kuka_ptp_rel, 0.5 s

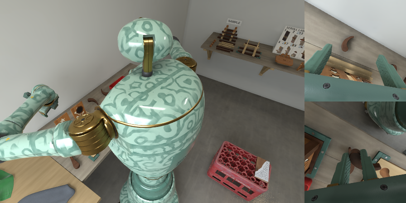R joints 93 47 -117 131 94 -84 59, 316 -187 907, -1 -2 -100, -81 59 0, 20. L joints 76 51 -81 103 75 -80 -72, 567 254 974, 50 -2 -87, 40 -88 25, 85. Torso joints 368. Base. Camera -262 324 1667, 47 -53 -71, -73 -69 3

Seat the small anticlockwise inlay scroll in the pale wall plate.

R: PTP_REL {A1 -2.99, A2 -18.16, A3 3.56, A4 -17.88, A5 4.98, A6 2.15, A7 19.39}
R: GRIP(10.5)
L: PTP_REL {A1 0.98, A2 -12.89, A3 -1.80, A4 -22.91, A5 17.10, A6 -8.68, A7 2.25}
L: GRIP(85.4)
